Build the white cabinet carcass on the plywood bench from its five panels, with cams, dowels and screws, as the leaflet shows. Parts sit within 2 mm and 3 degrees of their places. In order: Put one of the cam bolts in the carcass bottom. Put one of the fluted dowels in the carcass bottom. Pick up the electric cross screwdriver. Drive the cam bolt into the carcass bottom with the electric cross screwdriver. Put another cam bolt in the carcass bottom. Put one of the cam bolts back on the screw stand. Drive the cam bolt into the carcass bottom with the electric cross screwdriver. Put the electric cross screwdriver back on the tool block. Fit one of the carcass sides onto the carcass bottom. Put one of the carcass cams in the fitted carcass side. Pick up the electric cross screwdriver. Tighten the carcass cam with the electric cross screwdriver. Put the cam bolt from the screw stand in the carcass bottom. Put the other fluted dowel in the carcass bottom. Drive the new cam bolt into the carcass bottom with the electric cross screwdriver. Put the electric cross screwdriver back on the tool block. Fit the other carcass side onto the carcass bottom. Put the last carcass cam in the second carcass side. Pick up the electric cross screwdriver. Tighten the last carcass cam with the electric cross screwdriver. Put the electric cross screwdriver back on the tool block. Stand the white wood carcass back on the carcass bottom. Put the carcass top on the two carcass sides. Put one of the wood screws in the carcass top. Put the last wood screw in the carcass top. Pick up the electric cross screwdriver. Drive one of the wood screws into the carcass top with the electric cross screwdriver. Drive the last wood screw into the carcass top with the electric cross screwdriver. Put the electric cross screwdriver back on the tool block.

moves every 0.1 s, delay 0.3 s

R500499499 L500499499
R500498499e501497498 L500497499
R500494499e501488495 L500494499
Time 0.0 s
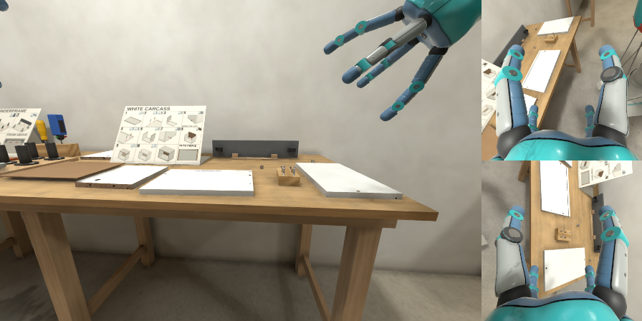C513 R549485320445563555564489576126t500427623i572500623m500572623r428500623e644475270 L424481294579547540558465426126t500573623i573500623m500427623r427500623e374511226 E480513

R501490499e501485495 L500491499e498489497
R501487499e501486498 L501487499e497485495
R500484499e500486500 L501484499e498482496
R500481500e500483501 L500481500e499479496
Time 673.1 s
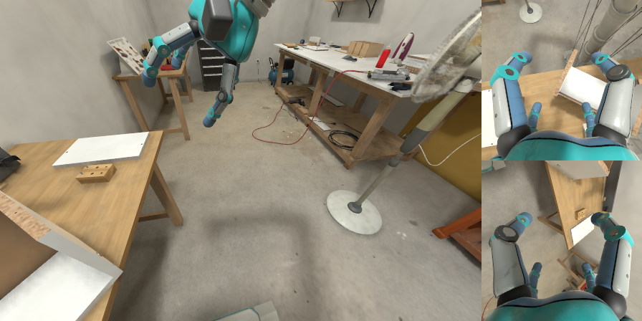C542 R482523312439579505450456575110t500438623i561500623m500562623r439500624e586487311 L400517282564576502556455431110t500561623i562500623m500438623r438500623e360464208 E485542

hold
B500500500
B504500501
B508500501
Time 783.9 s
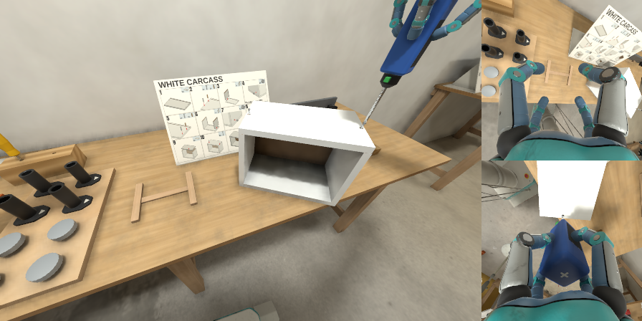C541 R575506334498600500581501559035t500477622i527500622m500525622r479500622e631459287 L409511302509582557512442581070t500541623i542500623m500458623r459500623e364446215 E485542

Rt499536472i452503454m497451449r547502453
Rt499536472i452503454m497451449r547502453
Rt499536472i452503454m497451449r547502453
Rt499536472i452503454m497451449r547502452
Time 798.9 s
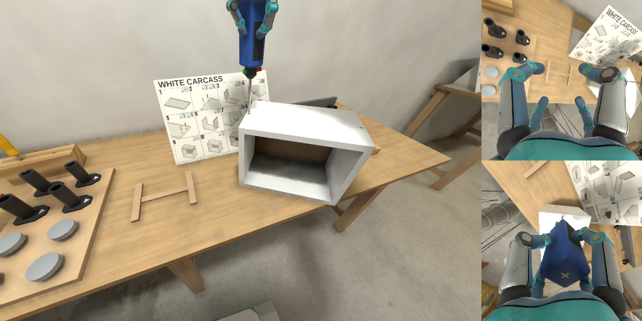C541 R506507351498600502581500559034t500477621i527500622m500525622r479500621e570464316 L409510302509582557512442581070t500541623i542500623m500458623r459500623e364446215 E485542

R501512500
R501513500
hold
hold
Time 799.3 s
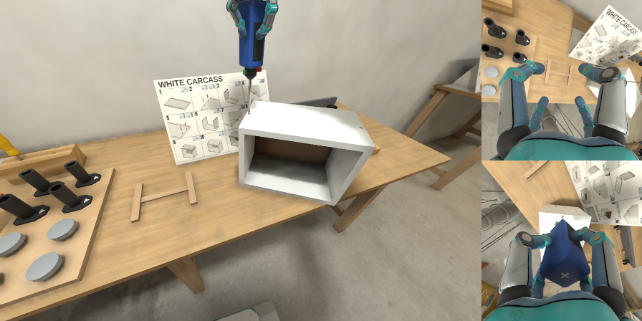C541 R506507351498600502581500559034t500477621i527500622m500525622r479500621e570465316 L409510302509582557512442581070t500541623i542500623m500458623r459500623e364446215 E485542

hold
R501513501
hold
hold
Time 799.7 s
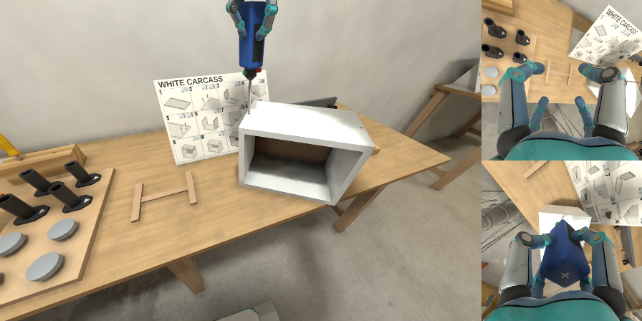C541 R506507351498600503581500559034t500477621i527500622m500525622r479500621e570465316 L409510302509582557512442581070t500541623i542500623m500458623r459500623e364446216 E485542

R502513500
hold
hold
hold
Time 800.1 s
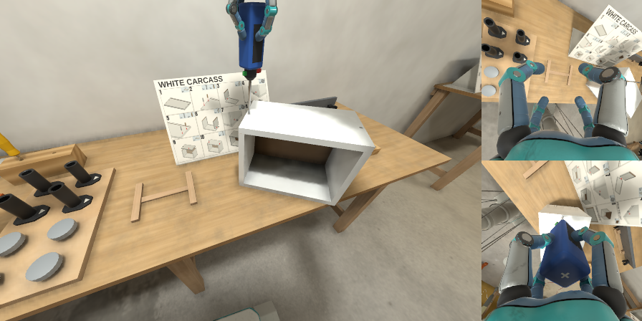C541 R506508351498600502581500559034t500477621i527500622m500525622r479500621e570465316 L409510302509582557512442581070t500541623i542500623m500458623r459500623e364446216 E485542

R501513501
hold
hold
R502513501
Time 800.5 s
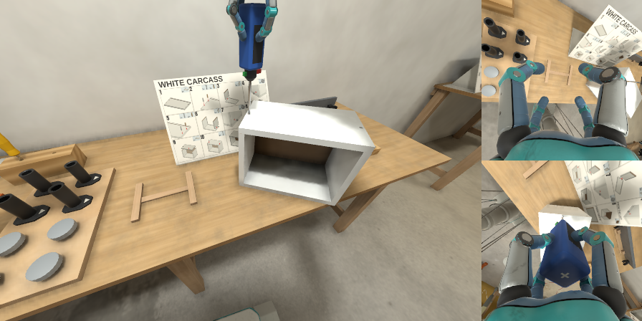C541 R506508351498600503581500559034t500477621i527500622m500525622r479500621e570465316 L409510302509582557512442581070t500541623i542500623m500458623r459500623e364446216 E485542

hold
hold
R502513501
hold
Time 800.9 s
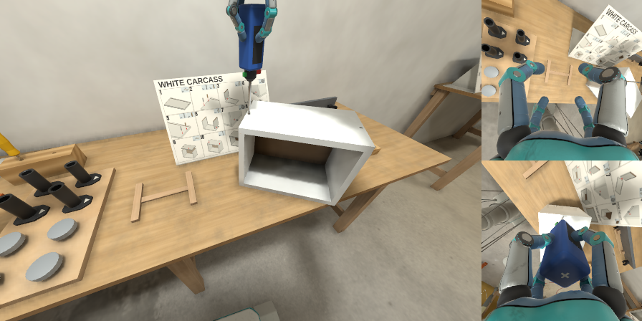C541 R506508351498600503580500559034t500477621i527500622m500525622r479500621e570465316 L409510302509582557512442581070t500541623i542500623m500458623r459500623e364446216 E485542

hold
R501513500
hold
R502513501
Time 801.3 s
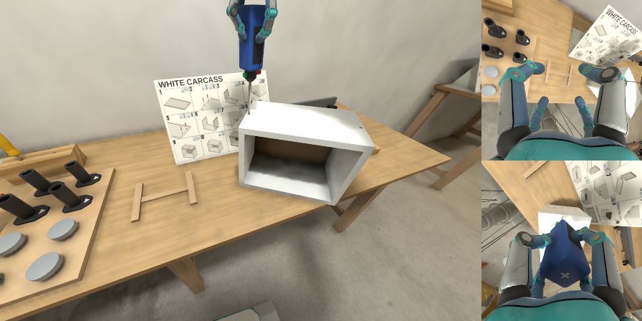C541 R506508351498600503580500559034t500477621i527500622m500525622r479500621e570465316 L409510302509582557512442581070t500541623i542500623m500458623r459500623e364446216 E485542

R502513501
hold
R501514501
hold
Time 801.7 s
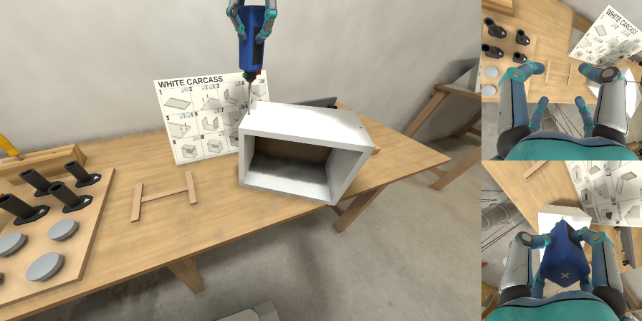C541 R506509351498600503580500559034t500477621i527500622m500525622r479500621e570466316 L409510302509582557512442581070t500541623i542500623m500458623r459500623e364446216 E485542

hold
hold
R502514500
hold
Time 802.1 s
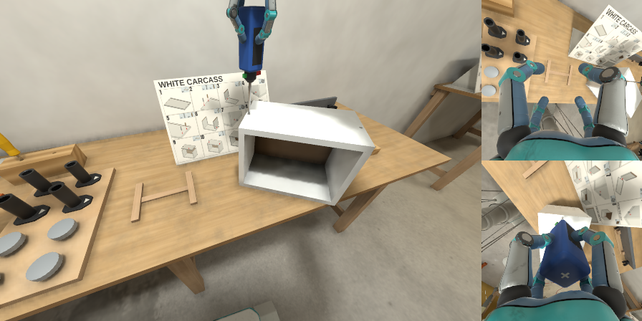C541 R506509351498600503580500560034t500477621i527500622m500525622r479500621e570466316 L409510302509582557512442581070t500541623i542500623m500458623r459500623e364446216 E485542

hold
hold
hold
hold
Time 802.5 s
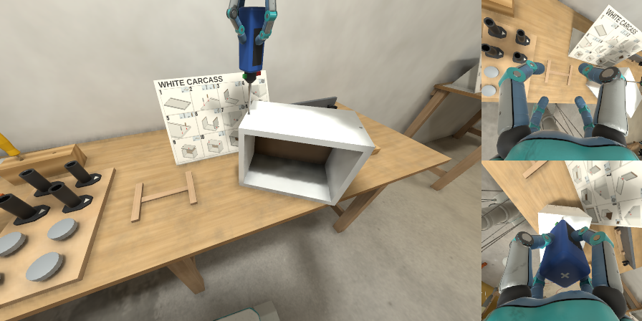C541 R506509351498600503580500560034t500477621i527500622m500525621r479500621e570466316 L409510302509582557512442581070t500541623i542500623m500458623r459500623e364446216 E485542

hold
hold
hold
hold
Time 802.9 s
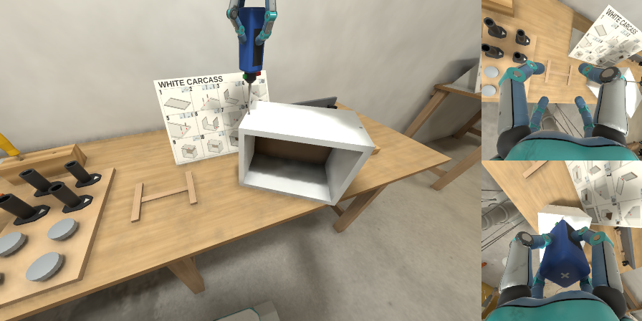C541 R506509351498600503580500560034t500477621i527500622m500525622r479500621e570466316 L409510302509582557512442581070t500541623i542500623m500458623r459500623e364446216 E485542

R502514501
hold
hold
hold
hold
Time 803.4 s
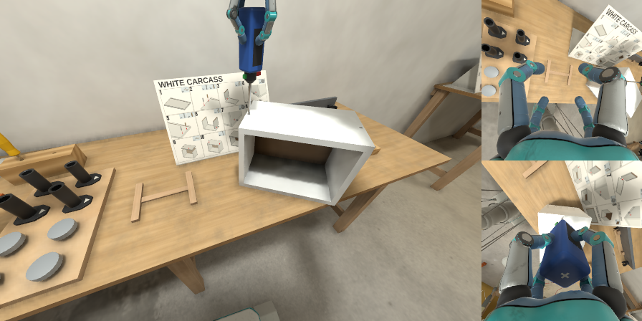C541 R506509351498600503580500560034t500477621i527500622m500525621r479500621e570466316 L409510302509582557512442581070t500541623i542500623m500458623r459500623e364446216 E485542

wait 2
R501506501
R501496501
R501480501
R501465499
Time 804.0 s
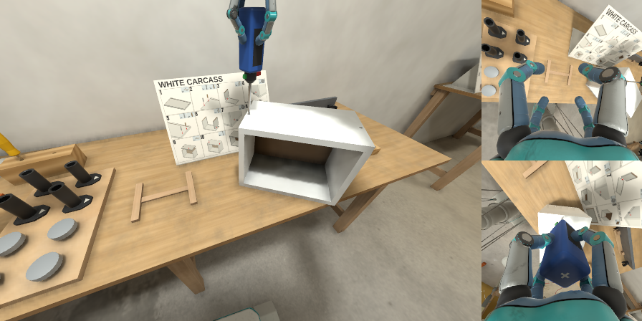C541 R506509351498600503580500560034t500477621i527500622m500525621r479500621e570466316 L409510302509582557512442581070t500541623i542500623m500458623r459500623e364446216 E485542

R500464497
R500474497
R500486499e499490499
hold
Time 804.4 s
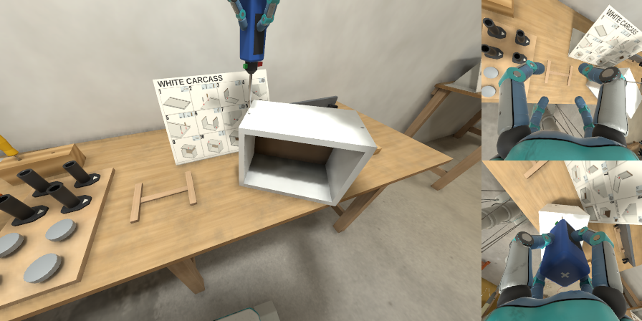C541 R507502351498600501581501558034t500477621i527500622m500525622r479500621e570462315 L409510302509582557512443581070t500541623i542500623m500458623r459500623e364446214 E485542

hold
hold
R500497498
hold
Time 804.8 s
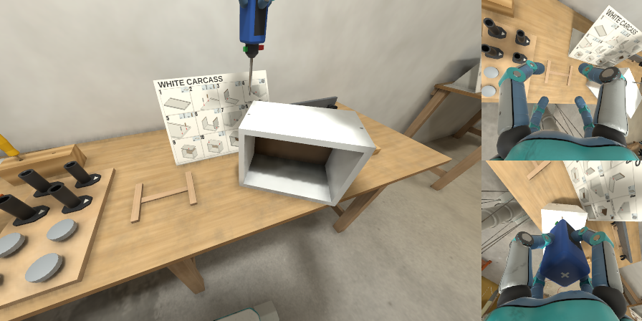C541 R507496351498600501581501558034t500477621i527500622m500525622r479500621e569458314 L409511302509582557512442581070t500541623i542500623m500458623r459500623e364446215 E485542

R505497499502500500500
R514497498505500500500
R528497496508500501500
R542497495512499501500
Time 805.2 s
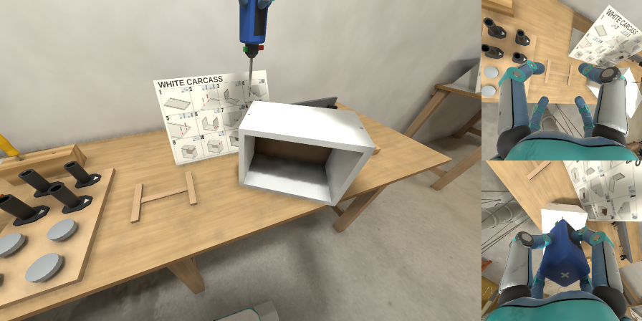C541 R506496351498600501581501558034t500477621i527500622m500525622r479500621e569458315 L409511302509582557512442581070t500541623i542500623m500458623r459500623e364446215 E485542

R551497494515499501500
R553497494517499500500
R553497494517499500500
R553496494517499501500e557495471
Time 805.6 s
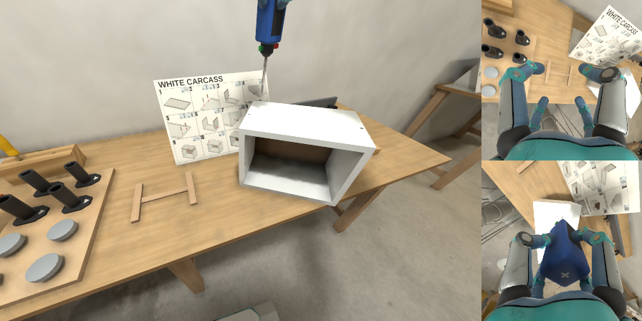C541 R518496351497599513581494558034t500477621i527500622m500525622r479500621e584459314 L409511302509582557512442581070t500541623i542500623m500458623r459500623e364446215 E485542

R553497494516500501500
R552497493516500500500
R544497494514499500500
R532497496510499500500
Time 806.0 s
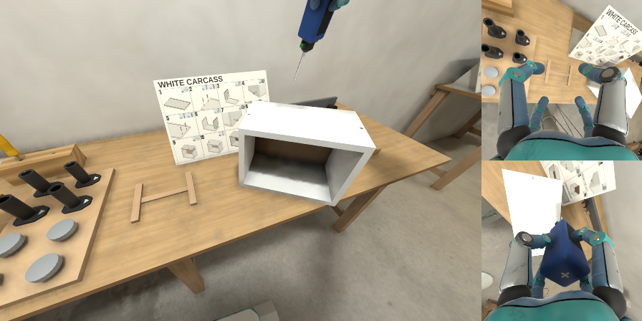C541 R541495350495592538580481556034t500477621i527500622m500525622r479500621e610459304 L409511302509582557512442581070t500541623i542500623m500458623r459500623e364446215 E485542

R518497498506500500500
R508498499
hold
hold
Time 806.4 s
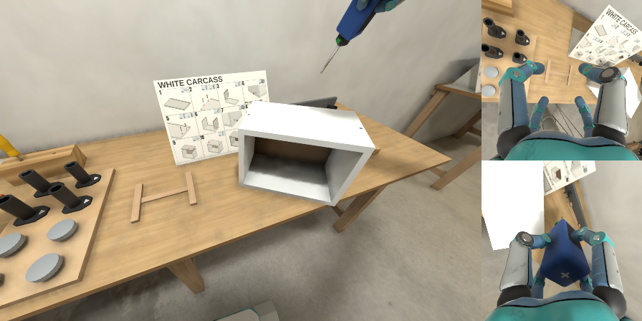C541 R560495349494583556580471552034t500477621i527500622m500525622r479500621e628456289 L409511302509582557512442581070t500541623i542500623m500458623r459500623e364446215 E485542

hold
B500500502
B499500507
B498500516
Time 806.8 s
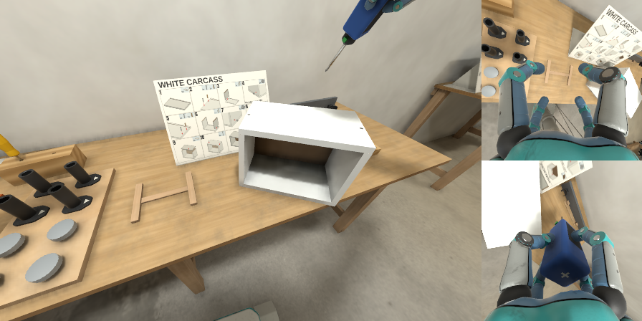C541 R562495349494581558580470551034t500477621i527500622m500525622r479500621e630456287 L409511302509582557512442581070t500541623i542500623m500458623r459500623e364446215 E485542

B498500526
R499497497 L500498497 B497501535
L499499498 B496502542
R499498500 L499499499 B496503550
